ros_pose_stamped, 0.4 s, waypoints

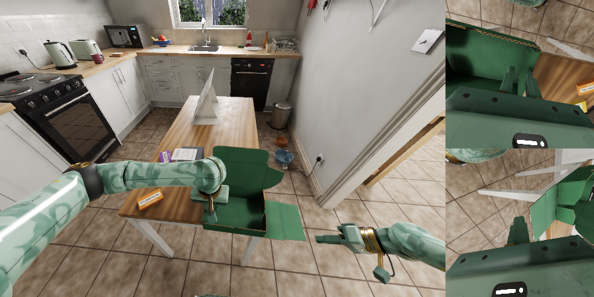R 349 -313 14, 15 69 -71, 2 71 70, 0. L 396 71 84, 6 2 -100, 1 100 2, 22. Base. Camera 155 7 596, 73 7 -68, 10 -100 0
right_pose: {position: {x: 0.3487, y: -0.3131, z: 0.0139}, orientation: {x: 0.037, y: 0.923, z: 0.378, w: 0.068}}
right_gripper: {position: 0.0000}
left_pose: {position: {x: 0.3963, y: 0.0705, z: 0.0836}, orientation: {x: 0.007, y: 1.000, z: 0.009, w: 0.028}}
left_gripper: {position: 0.0224}
base: {forward: 0.0000, left: 0.0000, turn_left: 0.000}

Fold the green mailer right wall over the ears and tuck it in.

right_pose: {position: {x: 0.3497, y: -0.3093, z: -0.0056}, orientation: {x: 0.032, y: 0.924, z: 0.375, w: 0.067}}
right_gripper: {position: 0.0035}
left_pose: {position: {x: 0.3965, y: 0.0722, z: 0.0716}, orientation: {x: 0.009, y: 1.000, z: 0.002, w: 0.023}}
left_gripper: {position: 0.0222}
base: {forward: 0.0000, left: -0.0001, turn_left: 0.000}
